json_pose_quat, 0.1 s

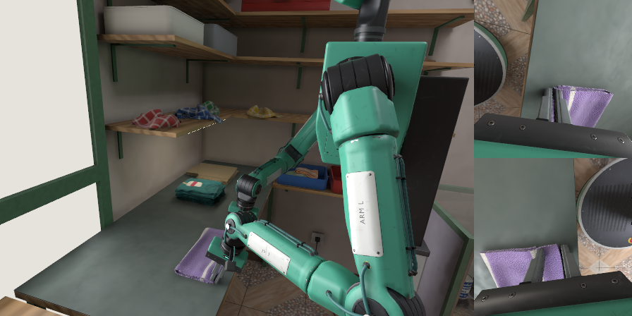R 390 -13 815, 13 4 -99, -98 -13 -13, 29. L 369 237 816, 34 2 -94, 93 15 34, 5. Base. Camera 96 839 1387, 34 -90 -28, -93 -36 5
{"right": {"position": [0.390, -0.013, 0.815], "rotation": [0.058, -0.751, 0.657, -0.036], "gripper": 0.029}, "left": {"position": [0.369, 0.237, 0.816], "rotation": [0.126, 0.642, 0.747, 0.120], "gripper": 0.005}, "base": [0.000, 0.000, 0.000]}

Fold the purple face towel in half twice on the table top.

{"right": {"position": [0.389, -0.013, 0.812], "rotation": [0.056, -0.751, 0.657, -0.035]}, "left": {"position": [0.370, 0.237, 0.813], "rotation": [0.126, 0.642, 0.747, 0.119], "gripper": 0.004}}
